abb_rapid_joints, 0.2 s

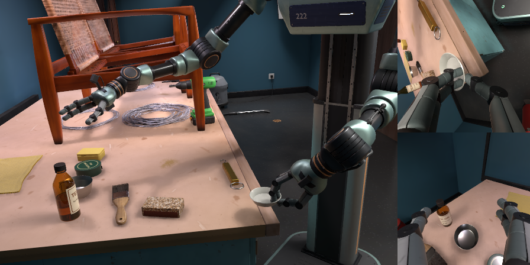R joints 16 39 63 85 -22 39, 682 -548 249, 94 0 -34, 0 -100 0, 124, tips 0 -71 146, 12 69 147, -12 70 147. L joints 12 -5 71 37 -81 -90, 485 45 64, 4 -66 -75, -6 75 -66, 0, tips 0 9 145, 12 -8 147, -12 -7 147. Torso joints 847. Camera 1198 409 537, -71 -62 -33, -65 76 -6
T_ROB_R: MoveAbsJ [15.6,39.3,63.3,84.8,-21.7,39.1], vmax, fine, tool0;
T_ROB_R: g_MoveTo 123.9;
T_ROB_R: Set_thumb [0.0,-71.3,145.6];
T_ROB_R: Set_index [11.5,69.4,146.5];
T_ROB_R: Set_middle [-11.5,70.0,146.5];
T_ROB_L: MoveAbsJ [11.8,-4.7,71.1,37.2,-81.5,-90.2], vmax, fine, tool0;
T_ROB_L: g_MoveTo 0.0;
T_ROB_L: Set_thumb [0.0,8.8,145.2];
T_ROB_L: Set_index [11.5,-8.0,146.7];
T_ROB_L: Set_middle [-11.5,-7.3,146.6];
Set_torso [846.5];

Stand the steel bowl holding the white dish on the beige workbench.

T_ROB_R: MoveAbsJ [15.7,39.5,63.7,83.7,-21.9,40.4], vmax, fine, tool0;
T_ROB_R: g_MoveTo 123.8;
T_ROB_R: Set_thumb [0.0,-70.5,145.8];
T_ROB_R: Set_index [11.5,69.8,146.8];
T_ROB_R: Set_middle [-11.5,69.2,146.7];
T_ROB_L: MoveAbsJ [11.0,-5.0,76.7,36.7,-85.4,-87.3], vmax, fine, tool0;
T_ROB_L: Set_thumb [0.0,-6.3,137.0];
T_ROB_L: Set_index [11.5,5.8,140.0];
T_ROB_L: Set_middle [-11.5,4.0,141.1];
Set_torso [821.3];
